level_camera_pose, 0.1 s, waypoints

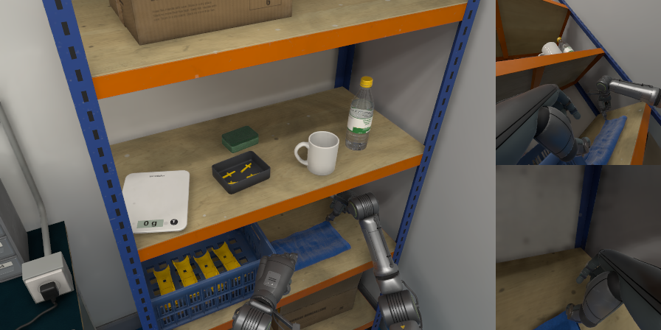R 289 1112 1137, -39 89 22, 36 -7 93, 29, tips 18 23 148, 18 88 150, 8 52 88, -12 48 78, -25 47 71. L 104 969 756, 28 70 66, -28 71 -64, 25, tips 18 -26 148, 18 -86 149, 7 -52 89, -12 -48 79, -25 -46 70. Camera 1682, -1 62 79, 100 2 0
R572778534461589522536493593029t500500500i500500500m500500500r500500500l500500500 L526742439528570566472571436025t500500500i500500500m500500500r500500500l500500500

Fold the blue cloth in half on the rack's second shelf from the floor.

R572784535460589523537493593029t500501500r500500499l501500500 Lt500501500i499500500
